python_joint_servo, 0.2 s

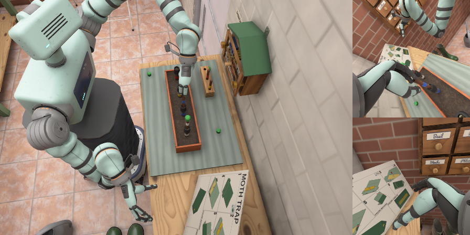R joints 33 16 24 144 52 -164 147, 429 -412 1044, 75 -2 -66, -4 -100 -2, 81, tips 13 -10 103, 18 89 104, 3 90 105. L joints 134 48 -120 93 -28 46 111, 494 9 1059, 0 0 -100, -5 100 0, 17, tips 13 -24 104, 20 -54 105, 5 -53 104. Torso joints 216. Base. Camera 531 -505 1857, -6 44 -90, 99 10 -2
right.servo_j([0.578, 0.284, 0.417, 2.521, 0.903, -2.865, 2.572])
right.gripper.move(0.081)
right.move_thumb(0.013, -0.010, 0.103)
right.move_index(0.018, 0.089, 0.104)
right.move_middle(0.003, 0.090, 0.105)
left.servo_j([2.343, 0.835, -2.092, 1.621, -0.486, 0.810, 1.932])
left.gripper.move(0.017)
left.move_thumb(0.013, -0.024, 0.104)
left.move_index(0.020, -0.054, 0.105)
left.move_middle(0.005, -0.053, 0.104)
torso.move(0.216)
base.move(0.000, 0.000, 0.000)

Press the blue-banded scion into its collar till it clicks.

right.servo_j([0.578, 0.287, 0.414, 2.516, 0.901, -2.862, 2.574])
left.servo_j([2.324, 0.824, -2.094, 1.618, -0.486, 0.792, 1.929])
left.gripper.move(0.019)
left.move_middle(0.006, -0.054, 0.105)
